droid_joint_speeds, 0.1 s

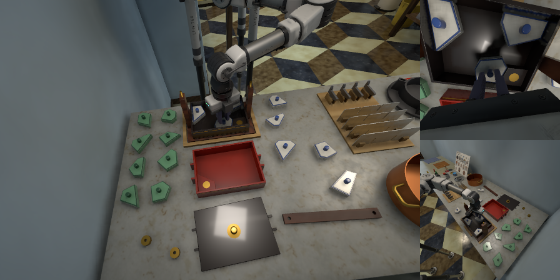R joints -48 91 98 117 93 83 88, 666 -82 70, 1 0 -100, -38 93 -1, 21. Torso joints 659. Base. Camera 1134 -131 623, -56 -2 -83, 10 99 -9

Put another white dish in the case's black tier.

[-0.23, 0.27, -0.40, 0.27, -0.41, 0.21, -0.02, 0.81, -0.001, 0.000, 0.000, 0.00]
